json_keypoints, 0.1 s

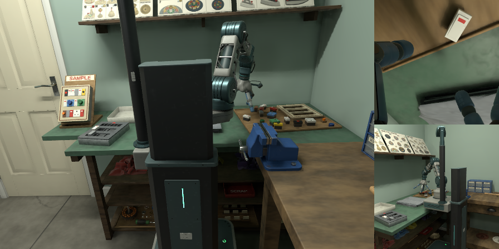R 514 -290 103, 16 8 -98, -42 91 1, 85, tips 0 -52 158, 124 0 138, 0 52 158, -124 0 139. Base. Camera -894 -99 539, 92 10 -37, 8 -100 -6
{"arm": {"points": [495.3, -299.4, 221.4, 536.3, -337.4, 102.9, 492.3, -241.8, 103.7], "thumb": [0.0, -52.1, 157.8], "index": [124.1, 0.0, 138.1], "middle": [0.0, 52.1, 157.6], "ring": [-123.6, 0.0, 138.5]}, "base": [0.0, 0.0, 0.000]}

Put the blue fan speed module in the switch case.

{"arm": {"points": [493.9, -367.7, 220.9, 542.8, -398.5, 103.2, 484.1, -310.6, 103.3], "thumb": [0.0, -51.9, 157.8], "index": [124.4, 0.0, 137.8], "middle": [0.0, 52.2, 157.6], "ring": [-123.5, 0.0, 138.1]}}
